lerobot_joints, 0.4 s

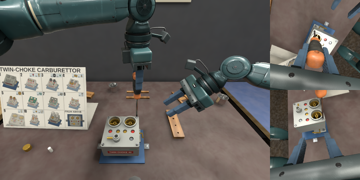R joints 96 62 -94 114 125 -55 -48, 415 -118 219, 1 72 -70, 100 0 1, 43. L joints 115 10 -96 81 115 -93 -9, 450 -9 297, 0 0 -100, -98 -20 0, 31. Torso joints 377. Base. Head 0 37. Camera 116 0 519, 80 0 -60, 0 -100 0
{"right_j1.pos": 95.5, "right_j2.pos": 61.5, "right_j3.pos": -94.3, "right_j4.pos": 113.9, "right_j5.pos": 124.6, "right_j6.pos": -54.8, "right_j7.pos": -48.5, "right_grip.pos": 39, "left_j1.pos": 115.2, "left_j2.pos": 10.5, "left_j3.pos": -95.8, "left_j4.pos": 80.7, "left_j5.pos": 114.8, "left_j6.pos": -93.0, "left_j7.pos": -8.9, "left_grip.pos": 28, "t1.pos": 376.6, "forward.pos": 0.0, "left.pos": 0.0, "turn_left.pos": 0.0, "pan.pos": -0.1, "tilt.pos": 37.0}

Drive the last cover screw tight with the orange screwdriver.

{"right_j1.pos": 95.5, "right_j2.pos": 61.5, "right_j3.pos": -94.3, "right_j4.pos": 114.0, "right_j5.pos": 124.6, "right_j6.pos": -54.8, "right_j7.pos": -48.5, "right_grip.pos": 39, "left_j1.pos": 120.2, "left_j2.pos": 9.6, "left_j3.pos": -102.7, "left_j4.pos": 80.6, "left_j5.pos": 120.4, "left_j6.pos": -88.4, "left_j7.pos": 43.3, "left_grip.pos": 0, "t1.pos": 376.8, "forward.pos": -0.1, "left.pos": 0.2, "turn_left.pos": 0.0, "pan.pos": -0.1, "tilt.pos": 37.0}
